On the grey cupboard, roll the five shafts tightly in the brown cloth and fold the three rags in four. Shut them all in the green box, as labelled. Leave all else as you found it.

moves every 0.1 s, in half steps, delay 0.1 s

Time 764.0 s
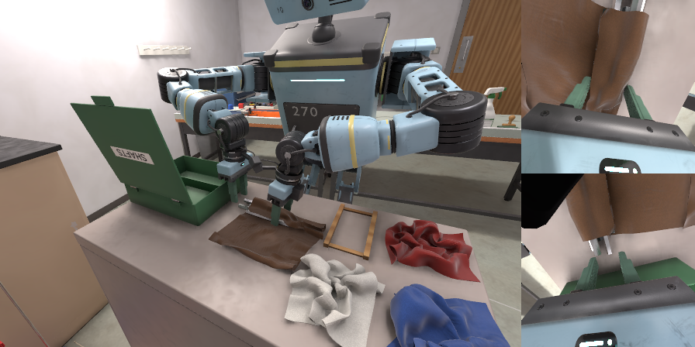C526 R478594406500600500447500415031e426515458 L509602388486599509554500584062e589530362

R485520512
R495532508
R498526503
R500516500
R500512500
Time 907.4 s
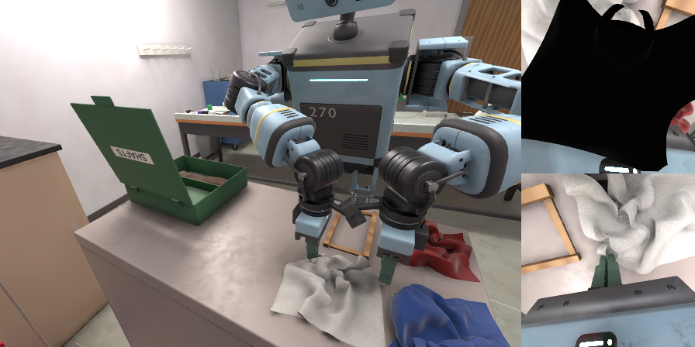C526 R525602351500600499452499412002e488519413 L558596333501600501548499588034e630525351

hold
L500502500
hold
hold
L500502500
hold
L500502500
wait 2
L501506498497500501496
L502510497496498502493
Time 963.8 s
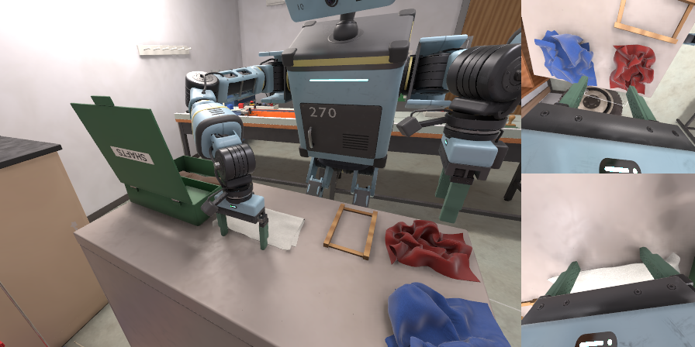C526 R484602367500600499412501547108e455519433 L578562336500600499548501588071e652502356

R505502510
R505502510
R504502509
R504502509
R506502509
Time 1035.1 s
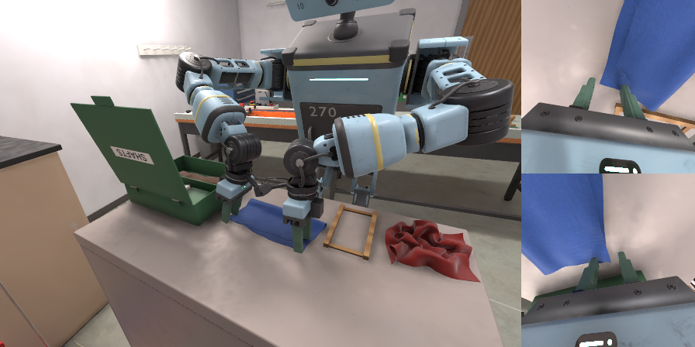C526 R472599388475597504452492413040e449506440 L520599357502599490548508587046e593524356

R500476496499500497505 L497478493500500500505
R505472496500500493500 L501474498e502480497
R511468498500498488506 L506470506500500500505e506476494
R515464498501498484500 L510470511
R515462498501500484505 L510470511500498500504
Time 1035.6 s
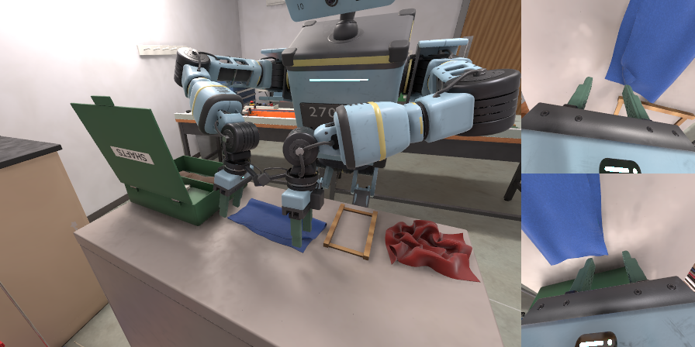C526 R474592387479598504452493412051e447503442 L520593357502599490548508587056e593520356

R515464498501500484500 L508470510
R514468500500500486500 L508472510
R510480499 L506484506
R504494500499500497500 L501496503
R500500500501500498500
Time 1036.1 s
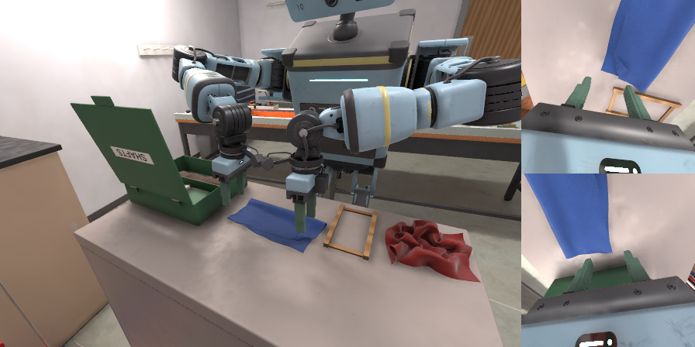C526 R478583387492600504452499412056e445501446 L522586359502599489547508588060e596516355

L500500500
hold
R502500501500502500500 L500500500500500500497
R503500502498514499500e503490499 L500502504502496501500
R504498505497528498500 L501504510503492502495
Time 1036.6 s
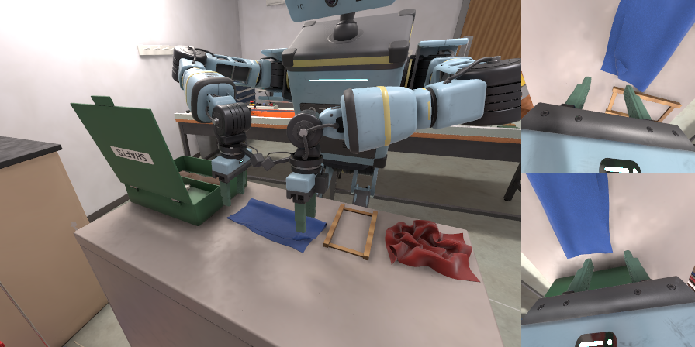C526 R478583387493600504450500413056e445500446 L522586360502599490547508588057e596516355

R506498506497534498500 L501506510504490500500
R506500509497534498500 L501506510504488500496
R507498507497534498500 L500504512504488500500
R507498507498534496500 L502504511504490500497
R507498507498534496500 L502506511503490502500
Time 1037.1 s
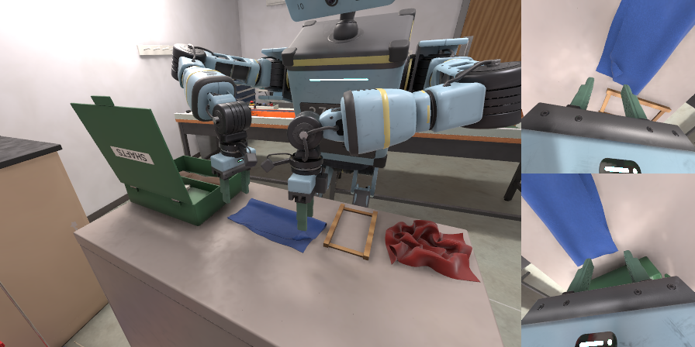C526 R479583389496600503426499433056e443500448 L522587363502600494537505593047e596518355

R506498509497534498500 L501506510503488502497
R505498508497532498500 L501504510504488500500
R506498506497532498497e500490504 L501504510504490500496
R507498507497534498497 L501504510506490502500
R507498507498534496500 L501504510505490503500
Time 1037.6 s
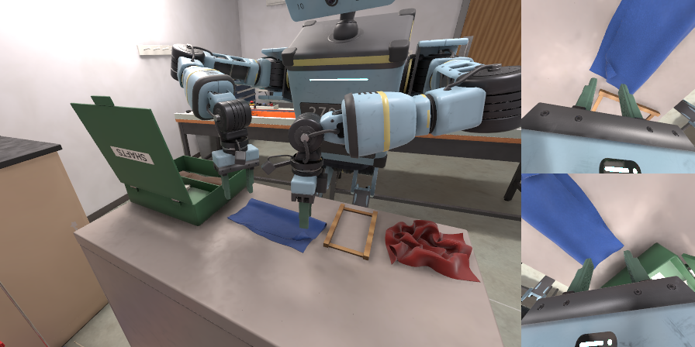C526 R481582391499600500408499460053e442498451 L523589365501600498528502596040e597519355

R506500506499534497500 L500506507502490501500
R505502503500534500500 L498506506500492500500
R506504502500532500500 L500506504500494500500
R508504503500532500500 L500506504500494500496
R508502503500534500500e503492495 L500506504500494500500
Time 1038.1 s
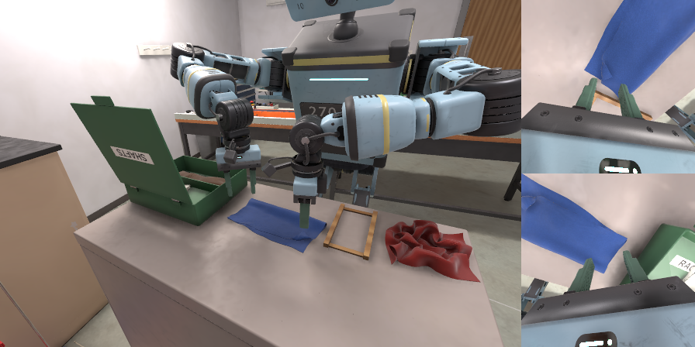C526 R483582392500600500400500492053e442499451 L523590367500600500520500598040e597521355

R506502502500534500500 L500506504500494500500e496498500
R506504502500532500500 L500504504500494500500
R506502502500532500500 L498502503500494500497
R506504502500534500500 L500508504500494500500
R506504502500534500497 L500506504500492500500
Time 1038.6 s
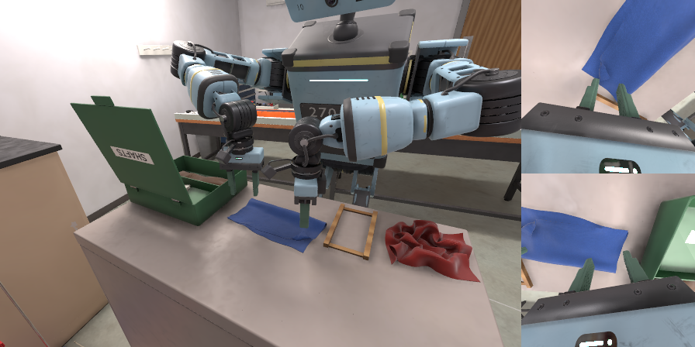C526 R485583393500600500403500524053e443498450 L523592368500600500514500599033e596521355

R508504503500534500500 L500506504500492500500
R506504502500534500500 L500506504500494500497
R506502502500532500500e503492495 L500506504500494500500
R506502502500530500500 L501504503500494500500
R504502500500518500500 L500502500
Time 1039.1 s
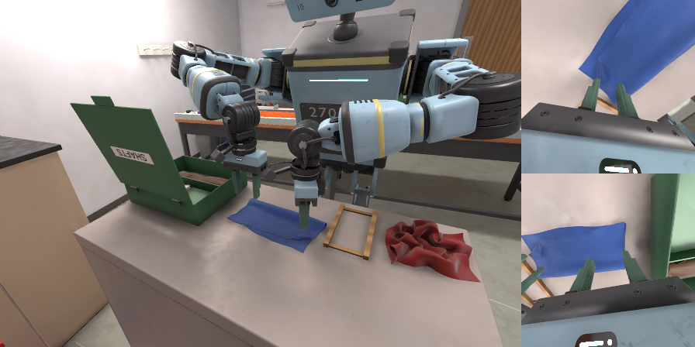C526 R486584393500600500415500553050e444497448 L522593370500600500507500600030e596522355

R502502501500506500500 L500502500
hold
hold
L502506501498500499495
L503512499497500501490
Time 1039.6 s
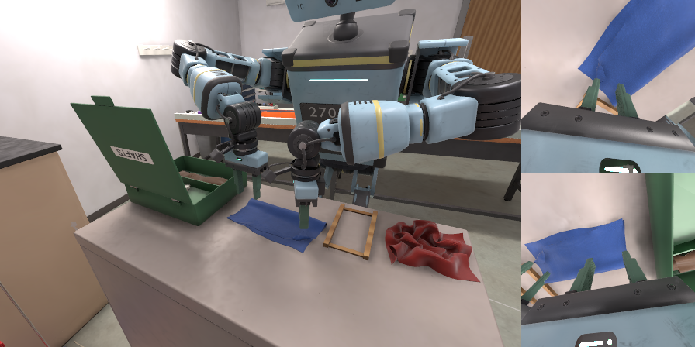C526 R487584393500600500419500558050e444497448 L522594370500600499506501600028e596522355

L503516499496500500500
L503516499496500500494
L502514501494500501500
L503512499
L503508499
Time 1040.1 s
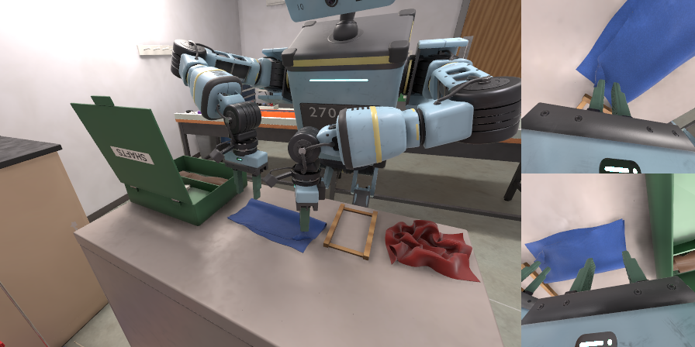C526 R487584393500600500418500558050e444497448 L523598370500600495507505600014e596523355

hold
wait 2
L500502500
L500506500
L498510499
L498510499
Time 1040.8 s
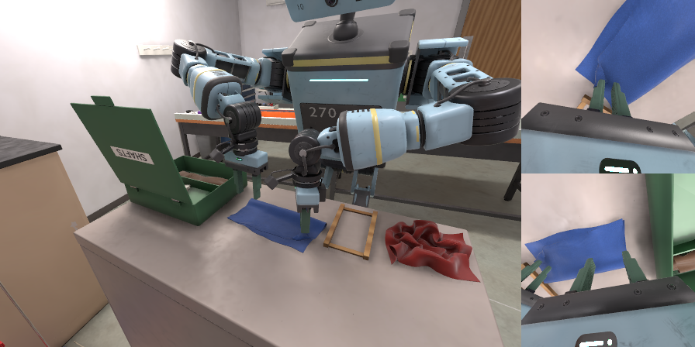C526 R487584393500600500418500558050e444497448 L523599370500600495506505600014e596525355

L500510500497498501500
L500510500
L499510502500500500500
L500510500
L500508500
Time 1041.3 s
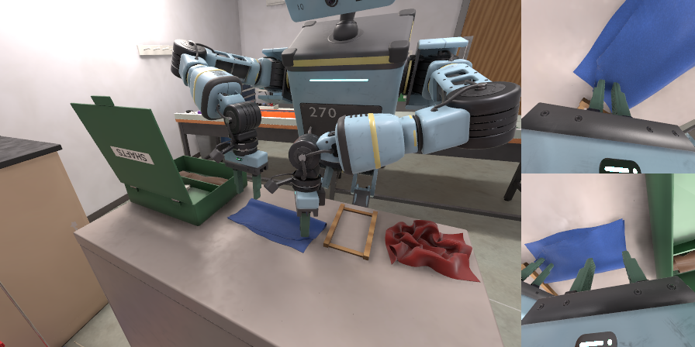C526 R487584393500600500418500558050e444497448 L523602370500600494506506600014e595526356

hold
L500500500
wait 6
L500502500
L500504500
L500506500
hold
hold
L500506500500500500505
L499506497
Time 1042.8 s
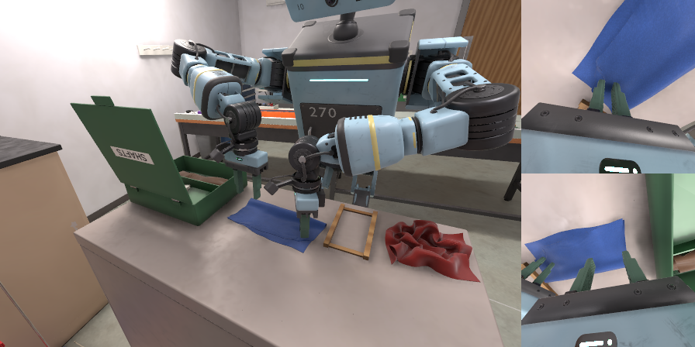C526 R487584393499600500418500558050e444497448 L523603370500600494506506600014e595527356

L500504496503500499508
L500506496
L500506496502500501505
L500504496
L500506496503500499505
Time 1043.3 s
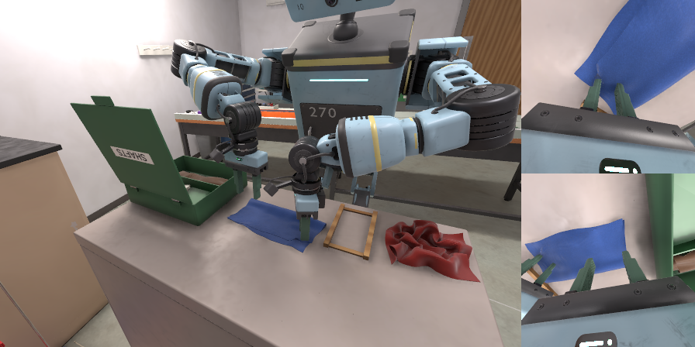C526 R487584393500600500418500558050e444497448 L523603369499600496506504600027e596527355

L500506493
L502506494501500498505
L502506494
L502506494500500500505
L502506494502500501500
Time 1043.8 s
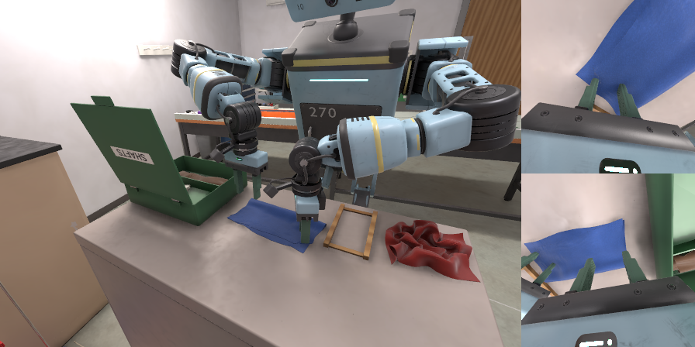C526 R487584393500600500418500558050e444497448 L523603367500600497506503600039e596527356

L500506496503500499505
L500506493
L500506493500500500505
L502506494
L502506494501500498505
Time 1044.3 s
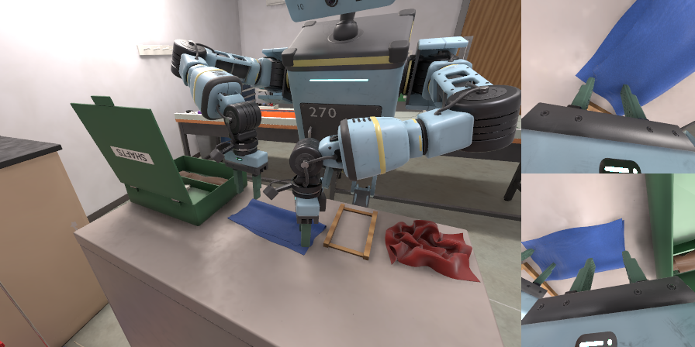C526 R487584393500600500418500558050e444497448 L523603366499600498506502600048e596527355

L502506494
L502506494502500501505
L502506494
L502508494501500498505
L502506494
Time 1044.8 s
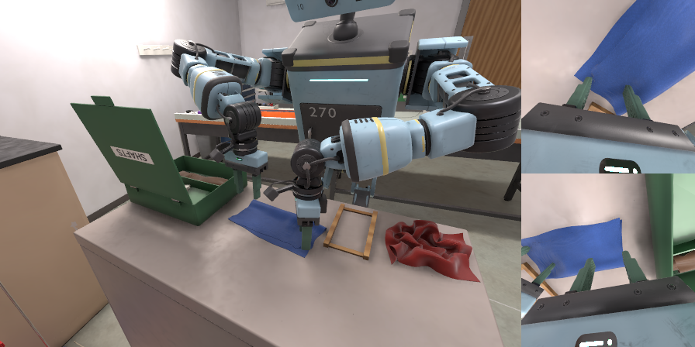C526 R487584393499600500418500558050e444497448 L523603365499600499506501600057e597527355

L500506496503500499505
L500508493
L502506494
hold
L501506498
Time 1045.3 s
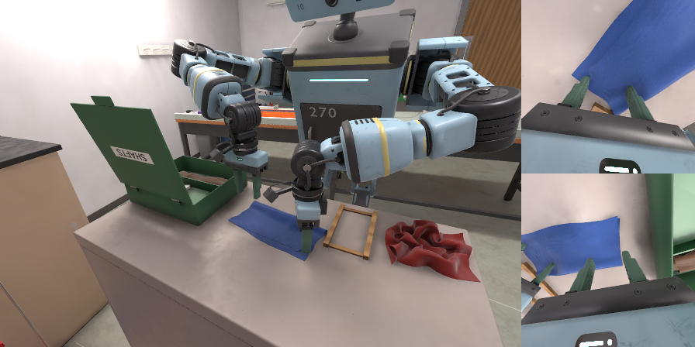C526 R487584393499600500418500558050e444497448 L523603363499600499507501600066e597528355

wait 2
L500500500
L500494500501498498500
L500488500
L501482498503500499500
L502476494503510499500
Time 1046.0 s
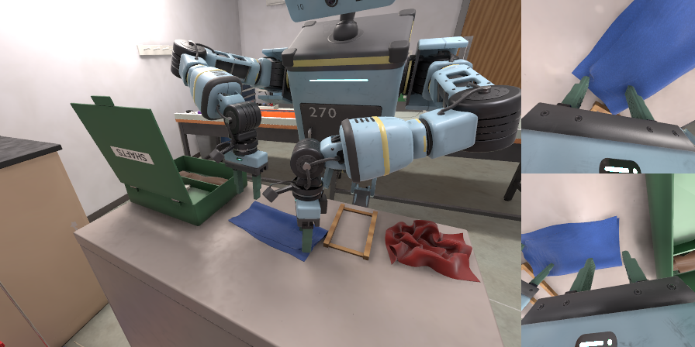C526 R487584393500600500418500558050e444497448 L523601363500600500506500600066e597526355

L502472489500518500503
L501470487500522500500
L501470487500522500500
L501470487500522500500
L500472488500522500500
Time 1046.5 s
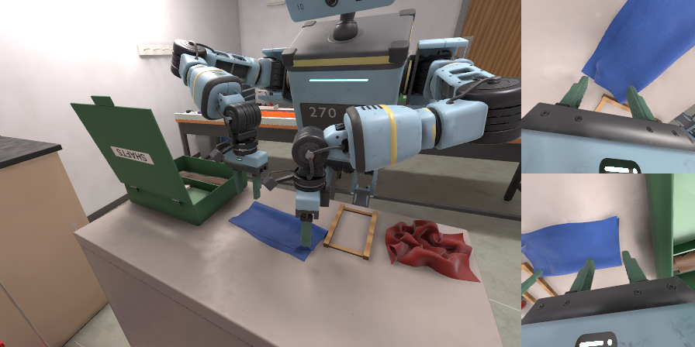C526 R487584393500600500418500558050e444497448 L523594360500600501521499598069e598523354

L501482491500514500500
hold
hold
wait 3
L499500502
hold
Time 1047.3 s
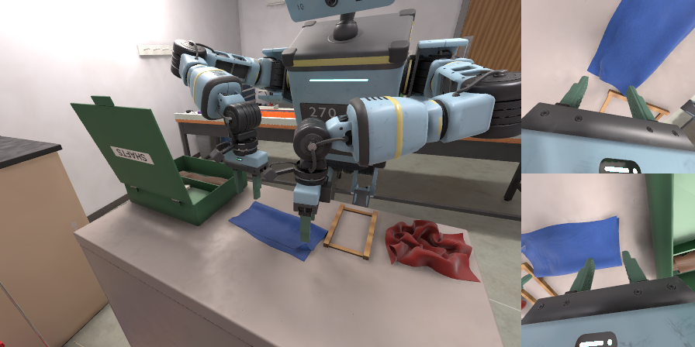C526 R487584393500600500418500558050e444497448 L523590359500600501531499595069e599521354

hold
hold
L500508504498494499485
L500514507497490501469
L499516509496490502500
L500514507497488501468e497498501
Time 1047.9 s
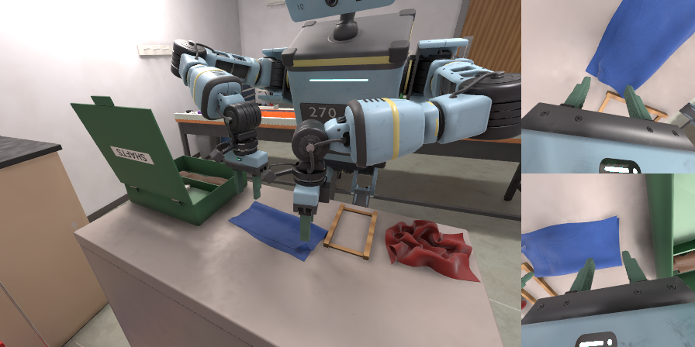C526 R487584393500600500418500558050e444497448 L523591360500600499528500596054e598522354

L499514509496488500500
L499512509494490501483
L501514510497490501500
L500516507497490501500
L498522503497494501500
